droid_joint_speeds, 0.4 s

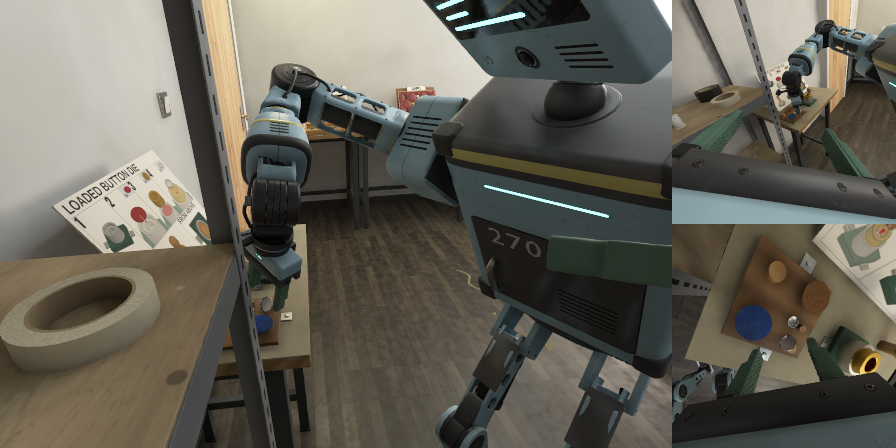R joints -26 135 42 117 92 -78 -129, 459 -327 62, 3 -33 -94, 18 -93 33, 62. L joints 72 60 -17 131 120 -50 133, 406 145 314, 20 -96 -17, -90 -12 -42, 110. Torso joints 388. Base. Camera 682 225 449, -53 -75 -40, -80 59 -5

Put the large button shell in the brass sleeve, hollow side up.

[-0.07, -0.05, -0.07, -0.03, -0.06, 0.06, -0.05, 0.66, 0.00, 0.00, 0.00, 0.00, 0.00, 0.00, 0.00, 0.00, 0.000, 0.000, 0.000, 0.000]
